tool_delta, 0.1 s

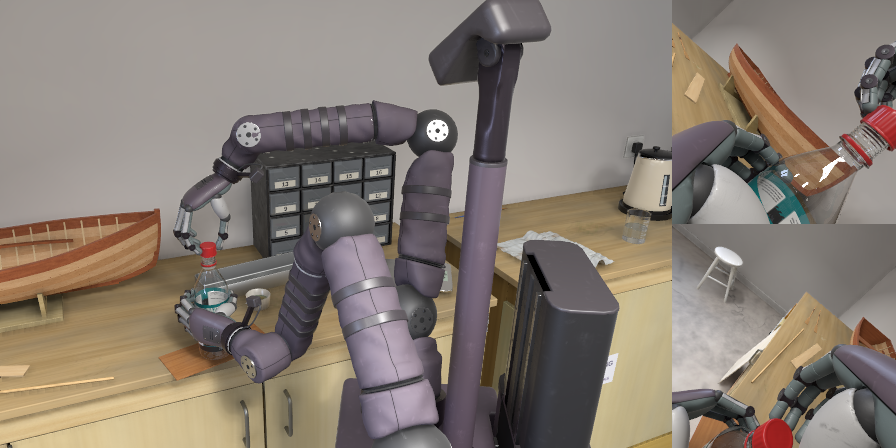R -260 543 1168, 0 100 0, -91 0 -42, 27, tips 15 20 139, 21 62 140, 4 61 140, -12 57 136, -27 60 121. L -260 665 1181, -12 1 99, 99 5 12, 60, tips 16 -6 140, 21 -81 140, 4 -81 140, -12 -81 136, -27 -81 121. Camera 806, 0 39 92, 100 -1 0

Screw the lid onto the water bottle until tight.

R499500501500500459485t501519496i499486495m500495498r500500500 L500500500500500500485t497481498i499511498m501505499r500503500l499502500
